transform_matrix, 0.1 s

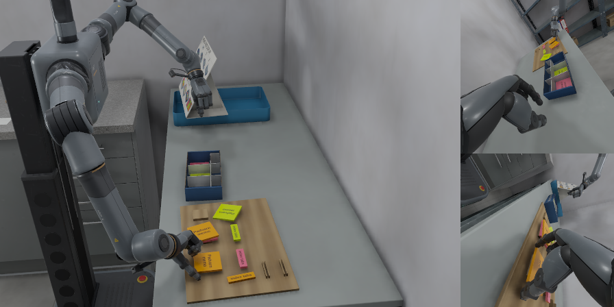R 421 -505 28, 57 4 -82, 4 100 8, 60, tips 17 -6 123, 28 98 125, 6 44 75, -13 40 66. L 464 232 171, 4 -8 -100, -38 92 -8, 10, tips 17 -28 124, 25 -65 125, 6 -44 75, -13 -40 67. Base. Camera 454 -1511 909, 6 88 -47, 100 -9 -3
right matrix: -0.822 0.041 0.568 0.421 0.077 0.996 0.041 -0.505 -0.564 0.077 -0.822 0.028; gripper: 0.060; thumb: 0.017 -0.006 0.123; index: 0.028 0.098 0.125; middle: 0.006 0.044 0.075; ring: -0.013 0.040 0.066
left matrix: -0.923 -0.383 0.036 0.464 -0.384 0.920 -0.077 0.232 -0.003 -0.085 -0.996 0.171; gripper: 0.010; thumb: 0.017 -0.028 0.124; index: 0.025 -0.065 0.125; middle: 0.006 -0.044 0.075; ring: -0.013 -0.040 0.067
base: 0.000 0.000 0.000

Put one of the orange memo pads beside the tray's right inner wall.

right matrix: -0.822 0.041 0.568 0.422 0.077 0.996 0.041 -0.506 -0.564 0.077 -0.822 0.029; gripper: 0.053; thumb: 0.016 -0.001 0.123; index: 0.027 0.094 0.125; middle: 0.006 0.044 0.074
left index: 0.025 -0.064 0.125; middle: 0.006 -0.044 0.076; ring: -0.013 -0.041 0.067
